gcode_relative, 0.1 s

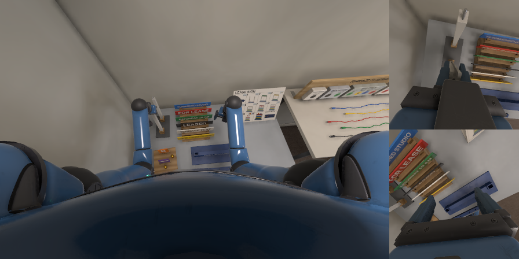R 502 -198 313, 14 2 -99, -35 -93 -7, 94. L 575 265 315, 42 2 -91, 5 -100 0, 24. Base. Camera 92 -2 1049, 43 -1 -90, -3 -100 0

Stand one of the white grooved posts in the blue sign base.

T2 G91 G1 X-3.6 Y-4.6 Z8.2 A0.0 B0.5 C-1.2 S0.0
